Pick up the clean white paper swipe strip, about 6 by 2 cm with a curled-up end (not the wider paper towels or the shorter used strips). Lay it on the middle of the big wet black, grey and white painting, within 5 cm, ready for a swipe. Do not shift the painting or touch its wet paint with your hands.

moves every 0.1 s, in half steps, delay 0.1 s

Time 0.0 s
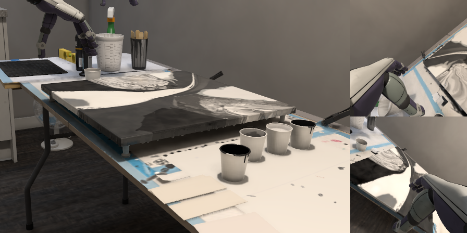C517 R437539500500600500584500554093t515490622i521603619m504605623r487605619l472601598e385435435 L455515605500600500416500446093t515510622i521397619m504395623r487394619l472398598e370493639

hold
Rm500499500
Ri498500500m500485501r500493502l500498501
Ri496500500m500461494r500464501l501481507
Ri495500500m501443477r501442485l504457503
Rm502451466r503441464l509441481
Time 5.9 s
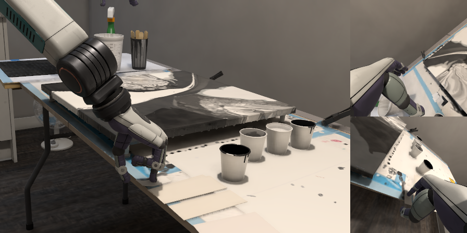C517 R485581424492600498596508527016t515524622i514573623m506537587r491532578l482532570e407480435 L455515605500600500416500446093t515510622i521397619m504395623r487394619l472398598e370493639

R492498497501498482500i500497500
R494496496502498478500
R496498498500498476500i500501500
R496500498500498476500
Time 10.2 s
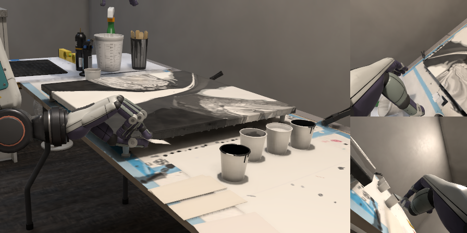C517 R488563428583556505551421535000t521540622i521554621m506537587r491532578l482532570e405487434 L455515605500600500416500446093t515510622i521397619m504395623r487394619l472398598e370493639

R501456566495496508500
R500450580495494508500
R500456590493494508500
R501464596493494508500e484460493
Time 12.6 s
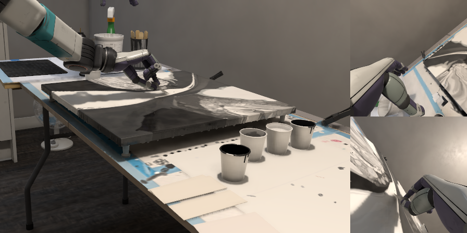C517 R488563531567574506559442556000t521540622i521554621m506537587r491532578l482532570e415502446 L455515606500600500416500446093t515510622i521397619m504395623r487394619l472398598e370493639

hold
hold
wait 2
R498498496
R498498494
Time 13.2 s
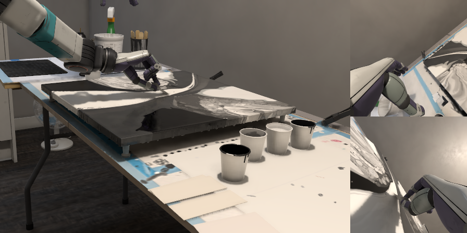C517 R488564531567574506559442556000t521540622i521554621m506537587r491532578l482532570e415502447 L455515606500600500416500446093t515510622i521397619m504395623r487394619l472398598e370493639

R498498496
hold
hold
Rt493496499i497501500
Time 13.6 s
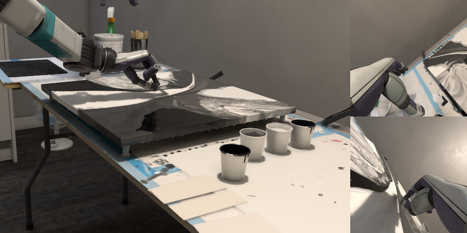C517 R488563530567574506559442556000t521540622i521554621m506537587r491532578l482532570e415501446 L455515605500600500416500446093t515510622i521397619m504395623r487394619l472398598e370493639

Rt492491499i494510501
R498498500t492486499i493515502
Rt498488500i496513502 L498498500
R500498500t501493501i499507501
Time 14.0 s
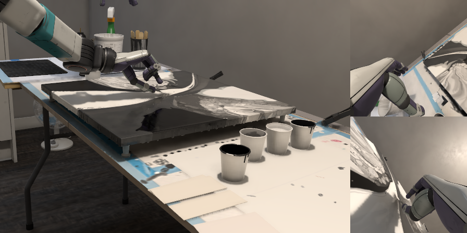C517 R488563530567574506558442556007t513529621i515566622m506537587r491532578l482532570e415501446 L454515605500600500416500446093t515510622i521397619m504395623r487394619l472398598e370493639

hold
L500498498
Rt501500500
hold
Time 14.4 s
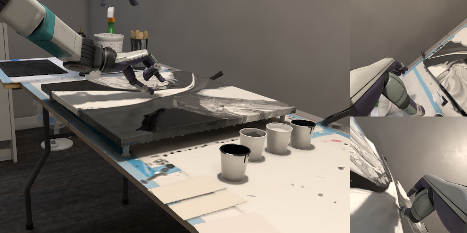C517 R488563530567574506559442556014t514525622i515570623m506537587r491532578l482532570e415501446 L455515605500600500416500446093t515510622i521397619m504395623r487394619l472398598e370493639

hold
hold
R498498500
R498498498
R496496496
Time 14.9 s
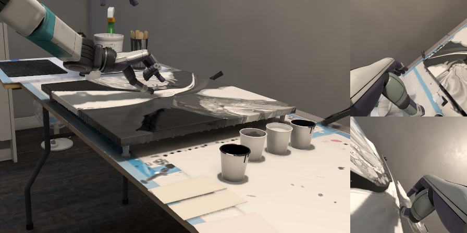C517 R488563530567574506559442556014t515525622i515570623m506537587r491532578l482532570e415501446 L455515605500600500416500446093t515510622i521397619m504395623r487394619l472398598e370493639

R494496496
R492494493
R489492491
R485486487
